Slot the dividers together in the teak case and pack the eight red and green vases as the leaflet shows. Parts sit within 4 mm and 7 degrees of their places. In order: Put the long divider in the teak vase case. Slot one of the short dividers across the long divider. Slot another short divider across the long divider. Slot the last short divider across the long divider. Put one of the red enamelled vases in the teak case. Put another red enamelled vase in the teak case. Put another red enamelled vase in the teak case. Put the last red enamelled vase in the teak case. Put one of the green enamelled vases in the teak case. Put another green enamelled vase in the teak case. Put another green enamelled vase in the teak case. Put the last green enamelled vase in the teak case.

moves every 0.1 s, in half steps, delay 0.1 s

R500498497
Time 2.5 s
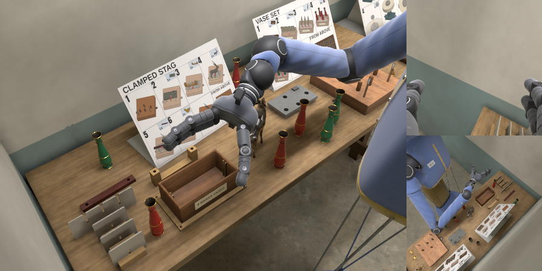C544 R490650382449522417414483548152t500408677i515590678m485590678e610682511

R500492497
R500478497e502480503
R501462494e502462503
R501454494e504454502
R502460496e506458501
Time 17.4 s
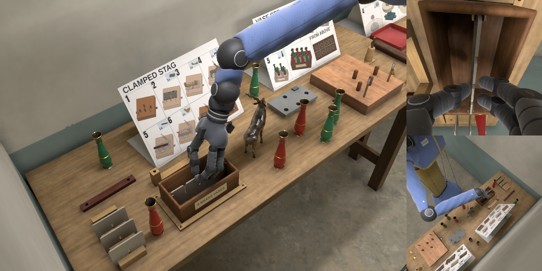C544 R483711424469589468562493422010t500483676i515516678m485516678e602606500

R483426470502500499500
R470422453i500501500m500501500
R457424432
R446432415502500499500
R440444407e408476457
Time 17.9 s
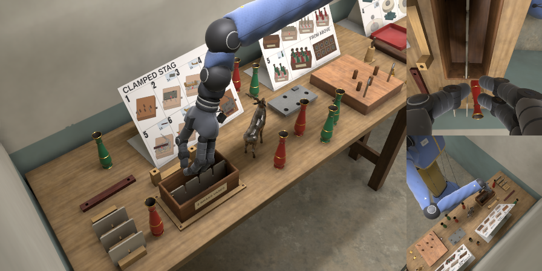C544 R476694415469590468562494421011t500482676i515516678m485516678e593597499

R438460404503500498500
R434474402
R429488403
R424502409502502499500
R421524419e415514424
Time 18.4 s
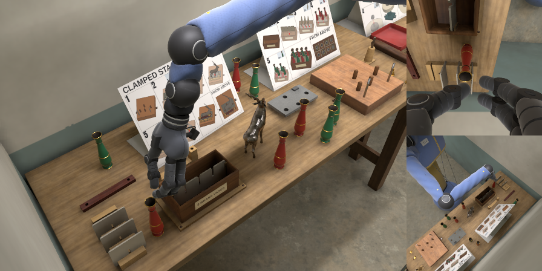C544 R457685388470591470561494421012t500482676i515517678m485517678e568593484

R423548431e425524424
R437566450
R457576470501500502500
R478570487
R494552495
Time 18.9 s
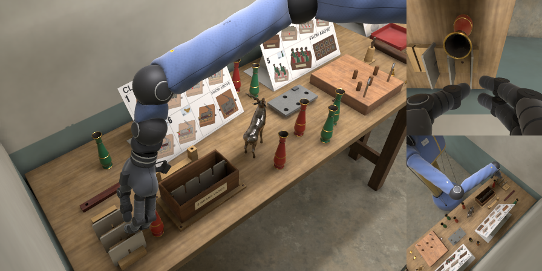C544 R441701374472591470561493421012t500482676i515517678m485517678e550600466

R500530500
hold
hold
hold
hold
hold
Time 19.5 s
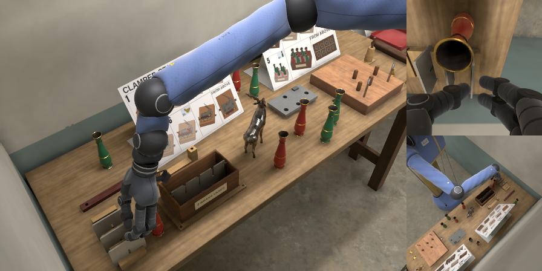C544 R440706374471591471561494421012t500482676i515517678m485517678e550605464

R500498500
hold
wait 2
R502510499503500500500
R503524498
R503534498
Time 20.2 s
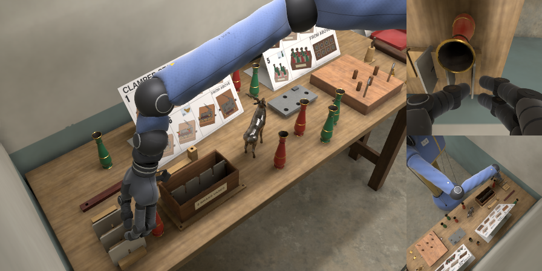C544 R440707375471591471561494421012t500482676i515517678m485517678e550605464

R502536499t500503500i500496500m500496500
R502532499t500504500i500495500
R502524496m500496500
R500512497t500504500i500495500m500495500
Rt500504500i500495500
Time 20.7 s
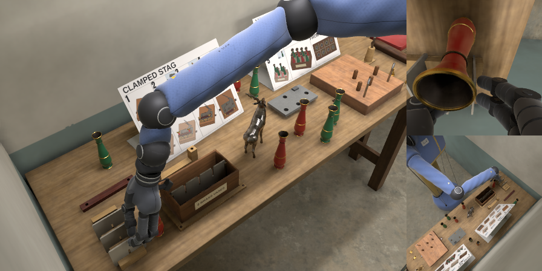C544 R441716375471591471561495421005t500486676i515513678m485513678e551610462

Rt500504500i500495500m500495500
Rt500502499i500498499m500498499
Rt500506496i500495497m500495497
Rt500511495i500492496m500492496
Rt500512494i500492496
hold
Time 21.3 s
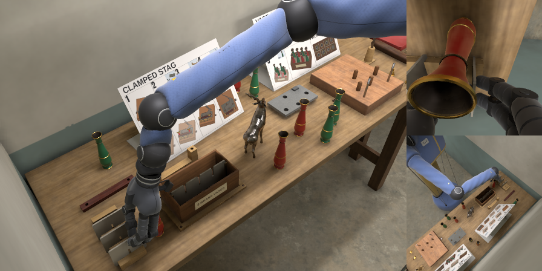C544 R440717375471591472561495421000t500488676i515510678m485510678e551610462

R500494497t500511495i500492496m500491496
R500480497
R500462497500502500500
R505444496502504499500e494468509
R511432494502506499500e493460510
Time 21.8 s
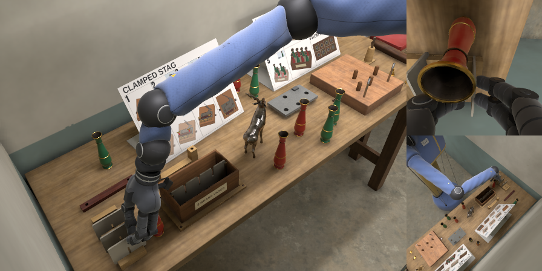C544 R440713375470591472560495420000t500488676i515510677m485510677e551608463

R522412493502520493500
R536396495503536490500
R552388499505546486500
R565390506505554486500
R576398515506558488500e495440514
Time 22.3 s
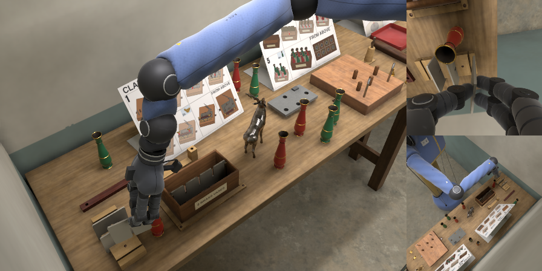C544 R448689375470593481540494408000t500488676i515510677m485510677e550597467

R583408530507558490500e500438517
R587426549507558492500e512444526
R588448567508558494500e521440534
R583476583506558495500e526406541
R574496592506558498500
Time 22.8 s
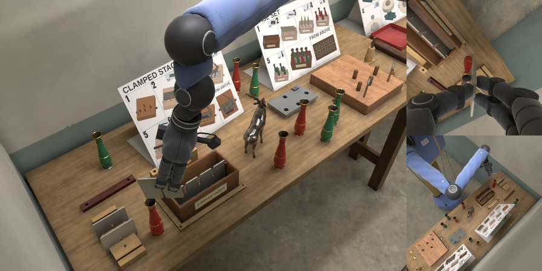C544 R467669384470595499493497400000t500488676i515510677m485510677e553581474

R568516597507558500500
R565532599508558504500
R560548600509558506500e513374510
R560560593509556508500e477288470
R554570582509550508500e475348466
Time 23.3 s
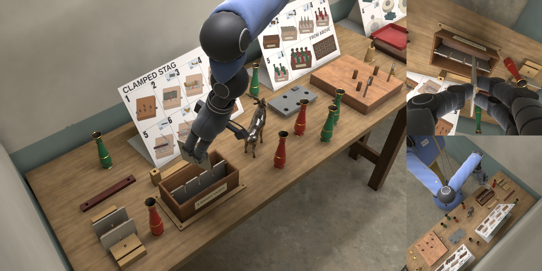C544 R487674412473594520441500419000t500488676i515510677m485510677e561565483

R556588571506542508500e489462486
R530562540502522506500e506522508
R514548512
R504524502
hold
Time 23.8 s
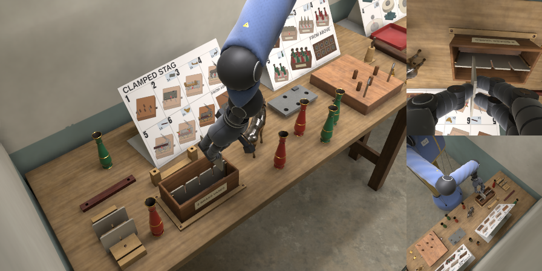C544 R497691426475591532421499439000t500488676i515510677m485510677e558551479

hold
hold
hold
hold
R502502499497498502500
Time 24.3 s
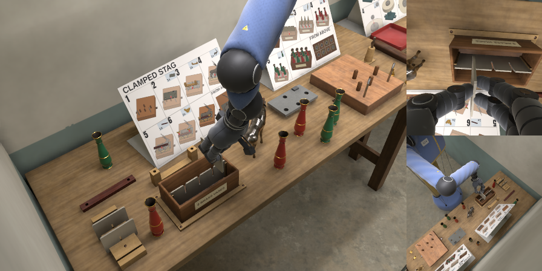C544 R496692426475591532421499439000t500489676i515510677m485510677e557552479

R503504498493498508500
R503510498495498506500
R503518498
R499522496
R499524496
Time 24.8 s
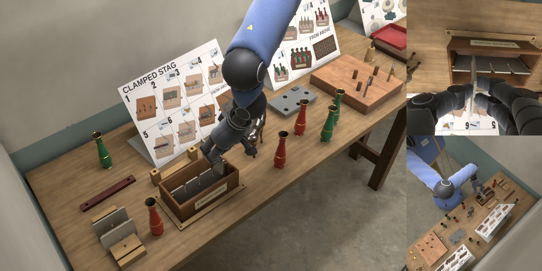C544 R497695426471592528422495438000t500488676i515510677m485510677e561555483

R502526496
R503532498
R500538497e500532500
R500544497e499534498
R500542497e499532498
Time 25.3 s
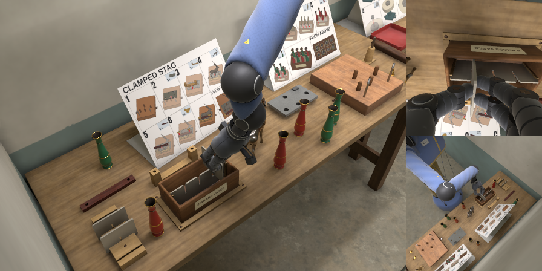C544 R497704426472592528422495438000t500488676i515510677m485510677e560562482

R502540496
R502530496
R500516497
hold
hold
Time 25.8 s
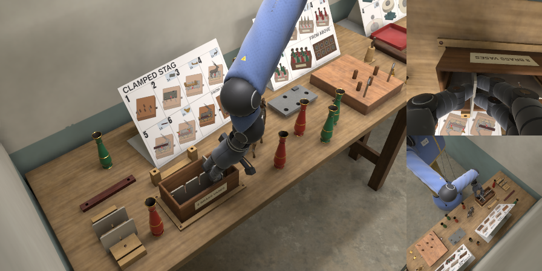C544 R497713426471592528422495438000t500488676i515510677m485510677e559569481

hold
hold
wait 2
R501496494
hold
hold
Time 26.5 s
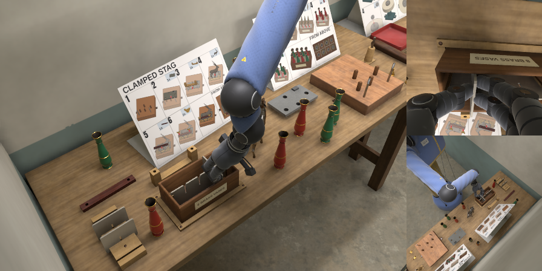C544 R497713426471592528422495438000t500488676i515510677m485510677e559569481

R500498497
Rt500508497i500494498m500494498
Rt500503499i500498499m500498499
R500496497t500499500i500501500m500501500
Rt500498500i500502500m500502500
R500496497t500497500i500502500m500502500
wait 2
Ri500502500m500502500
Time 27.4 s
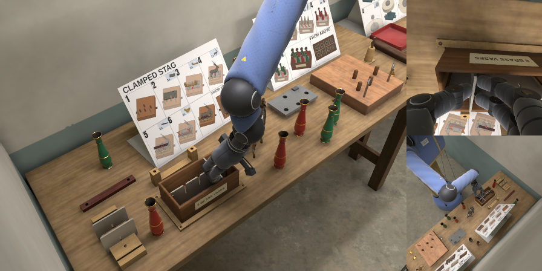C544 R497713426471592528422495438004t500486676i515512678m485512678e559569481

Rt500499500i500502500m500502500
R500494497i500502500m500502500
R500478497
R500460497
R496436495499494498500t500499500e513452510
R490418493499486496500t500498500i500502500m500502500e513436510
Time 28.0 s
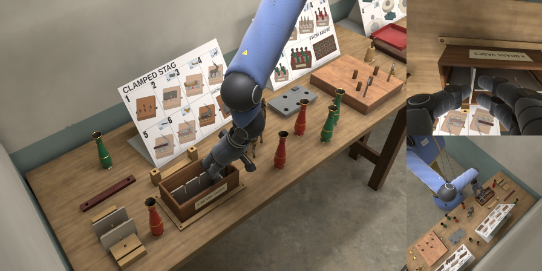C544 R497708426471592528422495437008t500484676i515515678m485515678e560567482

R472414486498474494500e516434511
R454424479497462490500e517442510
R431436472497452490500e504452499
R414450465496448491500e494470492
R404464459494444492500e488480487
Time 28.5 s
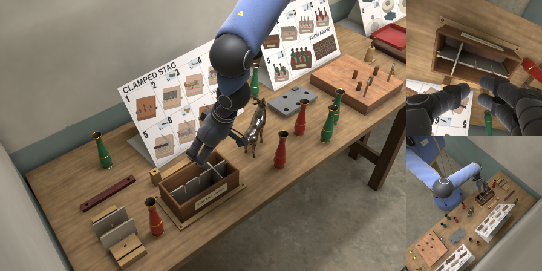C544 R485689421471594517446498416012t500482676i515517678m485517678e562550483

R402476459495444494500
R399488459496444498500
R398494457496442501500e466512471
R399506456494442502500e462516466
R401510455494444505500e457522460
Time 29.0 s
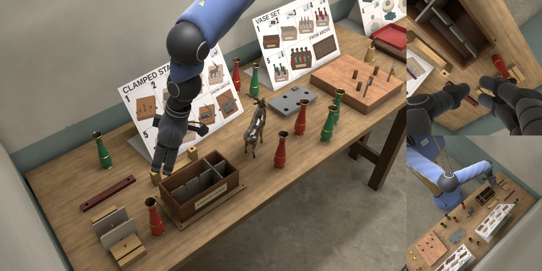C544 R458685410471596497495496400012t500482676i515517678m485517678e554548476

R403520455496444508500e456534458
R405526457496444511500e456534455
R411538459494446512500
R424548465495452514500
R441556472497460512500
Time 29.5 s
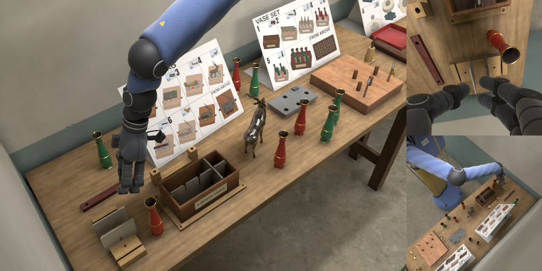C544 R433692398472593478544492411012t500482676i515517678m485517678e542554463

R462564479498470511500
R480556487499484508500
R494542495
R502524499501500502500
hold
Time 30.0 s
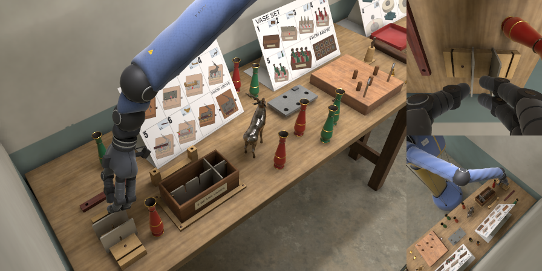C544 R425706394471591471561494421012t500482676i515517678m485517678e536566456

R502498496500500500500
R500498497
hold
hold
hold
hold
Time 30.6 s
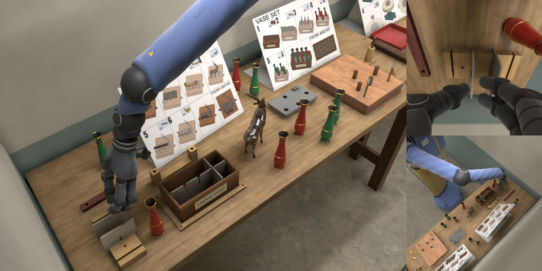C544 R425706394471591471561494421012t500482676i515517678m485517678e536567456

R502500499
hold
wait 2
R502510496e493510490
R503522498501500502500
R500532497
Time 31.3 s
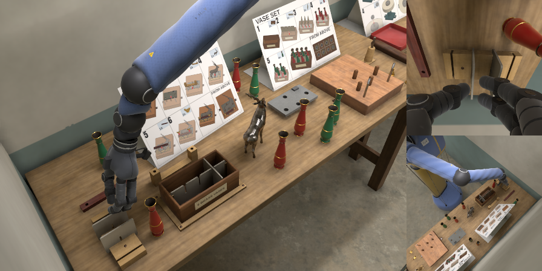C544 R425708395471591471561494421012t500482676i515517678m485517678e536568455

R500536500t500503500i500496500m500497500
R500534497t500504500m500496500
R500524497i500495500m500496500
R502512496t500504500i500495500m500496500
Rt500504500i500495500m500496500
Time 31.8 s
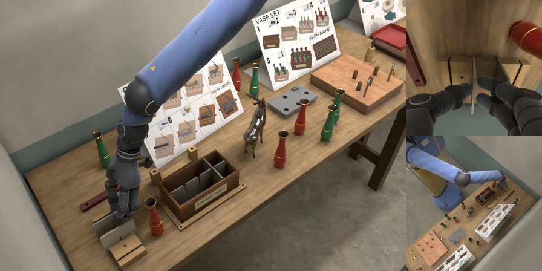C544 R425716395471591471561495421005t500485676i515513678m485514678e535574454

Ri500495500m500496500
Rt500499500i500499500m500499500
Rt500504498i500496498m500497498
Rt500509496i500493497m500494497
Rt500513494i500491496m500492496
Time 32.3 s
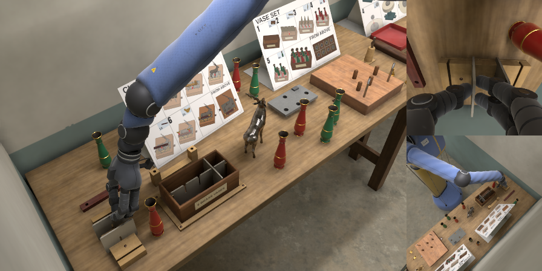C544 R426717395470591471561495421001t500486677i515510678m485511678e535575454

hold
R500496497i500491496m500492497
R500482497
R500464497
R502450499500502500500e502470506
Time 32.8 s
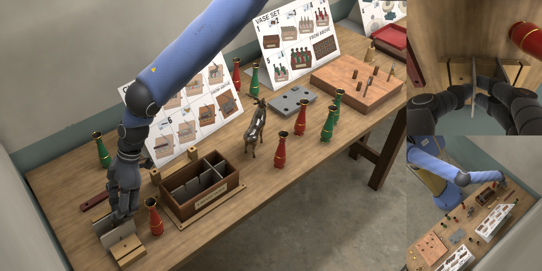C544 R426717395470591471561495421000t500488676i515509678m485510677e535574454

R506442498500506497500e502464506
R508432501501516494500e503456508
R518428504501528492500
R532424509503540490500
R545426513504546489500
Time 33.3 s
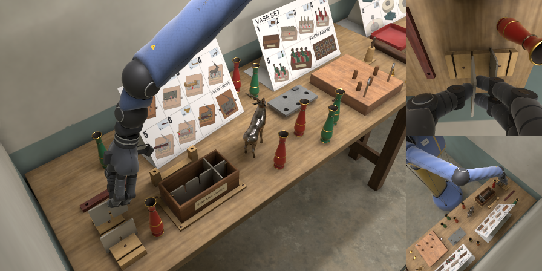C544 R427700396470592476551494414000t500488676i515509678m485510677e538562458

R557430519504550489500
R567436522504554489500e524456525
R575444523504554492500e526456525
R576450525505554494500
R582460526505554496500
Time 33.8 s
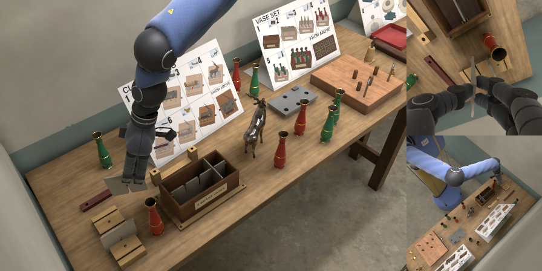C544 R443683402470595493506494400000t500488676i515509678m485510677e546549467

R583464527506556498500
R588476527504556499500e519486518
R588482527506554501500e518488517
R589496528505554504500e516492515
R588512527506554505500
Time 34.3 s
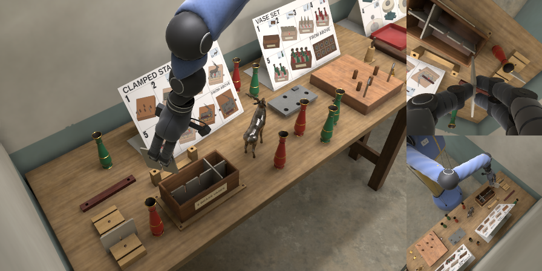C544 R465675411470595511457497410000t500488676i515509678m485510677e553543474

R577526522506550508500
R565540516506544508500
R550556513505536506500
R535562506504526505500e482546489
R518554501502514503500
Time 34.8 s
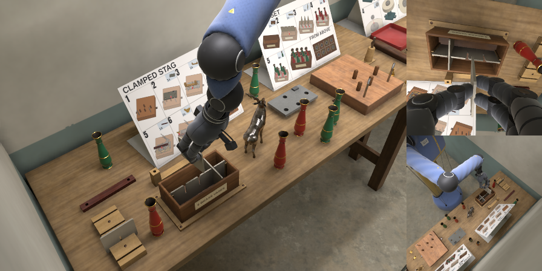C544 R484683417472592527424496435000t500488676i515509678m485510677e554549475

R507538500
R502518496
R502504496502500499500
hold
hold
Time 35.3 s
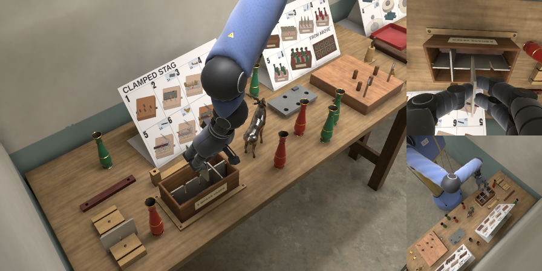C544 R486692418472591530420496440000t500488676i515509678m485510677e551555473

R502500499498500504500
R504502499496500508500
R504512499
R503520498
R500524497
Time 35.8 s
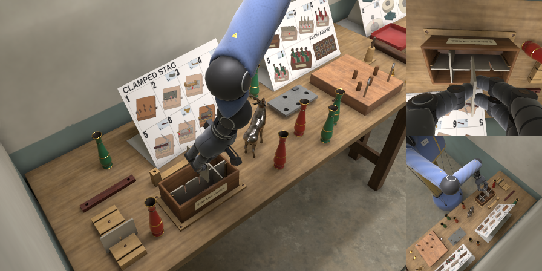C544 R487693418469591528421492440000t500488676i515509678m485510677e553557476

R499524496
R500528497e497520500
R502532499
R502536499
R502542496
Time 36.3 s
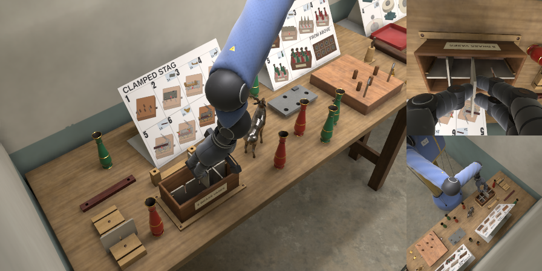C544 R487701418470591528421492440000t500488676i515509678m485510677e552562475

R502546496
R500542497e500534500
R502530496e501524502
R502518496e502516503
R500506497e502508503
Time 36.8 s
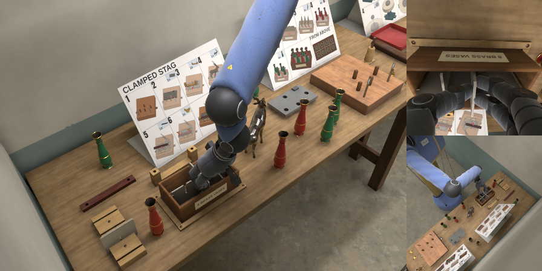C544 R487713418470591528421492440000t500488676i515509678m485510677e552571474

R500500497
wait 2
R500496497t500508497i500493497m500494498
Rt500503499i500498499m500498499
Rt500499500i500501500m500501500
R500496497t500498500i500502500m500502500
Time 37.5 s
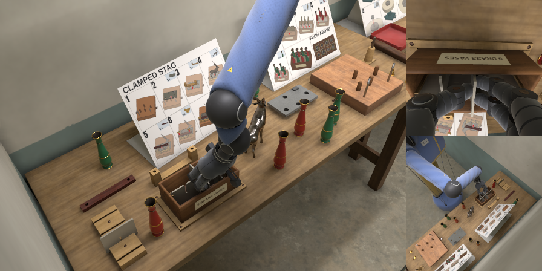C544 R487714418469591528421492440000t500488676i515510678m485511678e552571474

Rt500497500i500503500m500503500
hold
Ri500502500
Ri500503500m500501500
R500494497t500499500m500501500
R500480497
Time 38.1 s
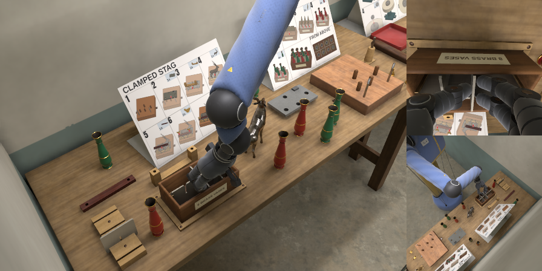C544 R487714418469591528421492440007t500484676i515513678m485514678e552571474

R500460497m500501500
R495438494500494497500e503454508
R490422490501486494500t500498500i500501500m500502500e502440506
R478420484500474490500e506436505
R466428478499464486500i500501500
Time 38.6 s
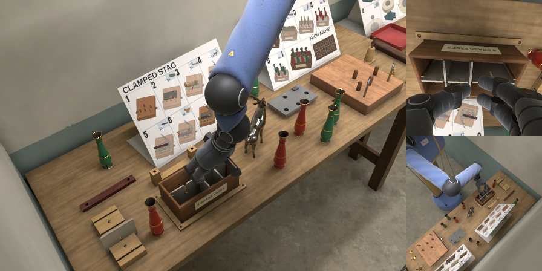C544 R486702417469591527424493436009t500483676i515515678m485515678e552562475

R449432469500454483500
R436438461500448483500
R425450454500446483500e473464468
R421464449499444486500e468468461
R416474445496444488500
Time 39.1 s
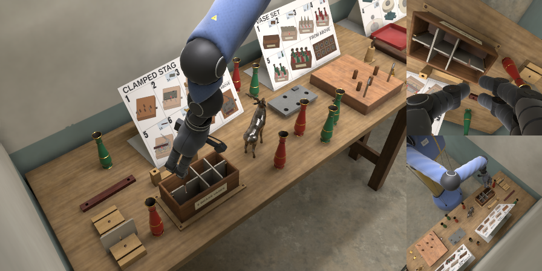C544 R472686409474596515456502410012t500482676i515516678m485517678e549548471

R417484447497444490500
R417494447496444491500
R416504445495444494500e456510445
R419516449495444496500e457514443
R423530451493444498500
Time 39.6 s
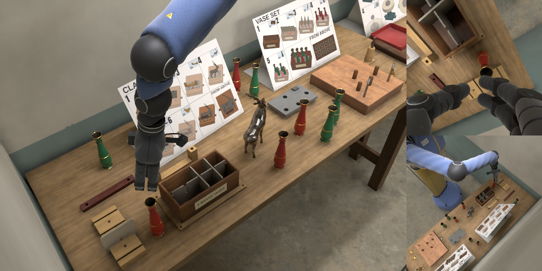C544 R450683395481598500507501400012t500482676i515516678m485517678e539546457

R436550461493446498500
R449562469493448500500
R467572480495456504500
R483572488495466504500e482552476
R495560496497480502500
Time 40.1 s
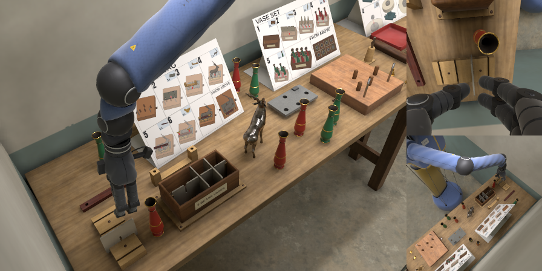C544 R434695385486598486549495413012t500482676i515516678m485517678e529556443

R499542498500492503500
R503522498
hold
hold
hold
